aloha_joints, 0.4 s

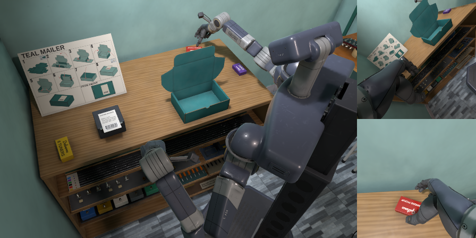R joints 46 74 -50 44 42 -62 54, 705 -499 922, 36 31 -88, 56 -82 -6, 81, tips 15 -1 124, 24 95 125, 6 95 125, -9 41 65, -21 39 59. L joints 95 69 -41 112 111 -105 -25, 311 344 1039, 6 -6 -100, -70 71 -9, 59, tips 15 -10 124, 24 -84 125, 7 -84 125, -10 -40 67, -21 -38 59. Torso joints 500. Base. Camera -35 729 1839, 38 -54 -75, -81 -59 1
[1.666, 1.208, -0.723, 1.959, 1.937, -1.836, -0.441, 0.62, 0.015, -0.010, 0.124, 0.024, -0.084, 0.125, 0.007, -0.084, 0.125, -0.010, -0.040, 0.067, -0.021, -0.038, 0.059, 0.802, 1.289, -0.865, 0.773, 0.727, -1.077, 0.944, 0.85, 0.015, -0.001, 0.124, 0.024, 0.095, 0.125, 0.006, 0.095, 0.125, -0.009, 0.041, 0.065, -0.021, 0.039, 0.059, 0.500, 0.000, 0.000, 0.000]

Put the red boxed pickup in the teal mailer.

[1.663, 1.209, -0.726, 1.957, 1.934, -1.834, -0.440, 0.62, 0.015, -0.010, 0.124, 0.024, -0.084, 0.125, 0.007, -0.084, 0.125, -0.010, -0.040, 0.067, -0.021, -0.039, 0.059, 0.799, 1.289, -0.864, 0.766, 0.729, -1.073, 0.941, 0.84, 0.015, -0.001, 0.124, 0.024, 0.095, 0.125, 0.006, 0.095, 0.125, -0.010, 0.041, 0.065, -0.021, 0.039, 0.059, 0.500, 0.002, -0.002, 0.009]
